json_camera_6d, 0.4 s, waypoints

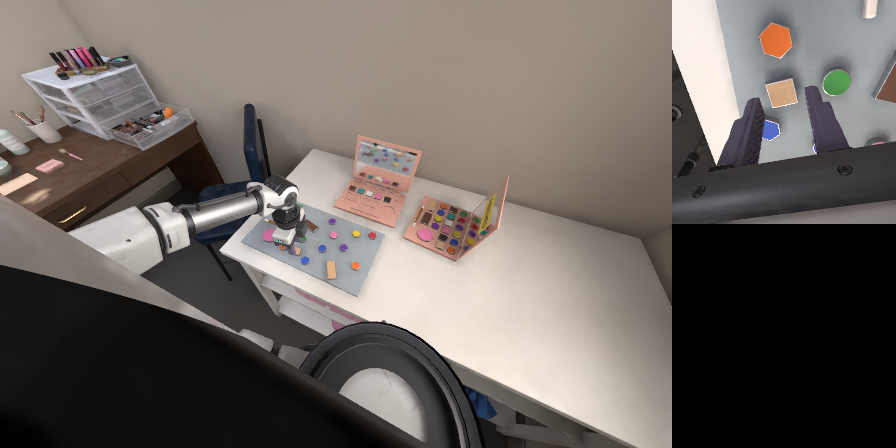R -125 65 684, 0 61 79, 27 -76 59, 36. Base. Camera 622, 0 -62 -78
{"arm": {"position": [-0.125, 0.065, 0.684], "rotation": [-0.963, -0.211, 0.167, 0.269, -0.765, 0.585], "gripper": 0.036}, "base": [0.000, 0.000, 0.000]}

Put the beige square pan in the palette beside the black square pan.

{"arm": {"position": [-0.124, 0.080, 0.700], "rotation": [-0.963, -0.212, 0.166, 0.269, -0.762, 0.589], "gripper": 0.036}, "base": [0.000, 0.000, 0.000]}
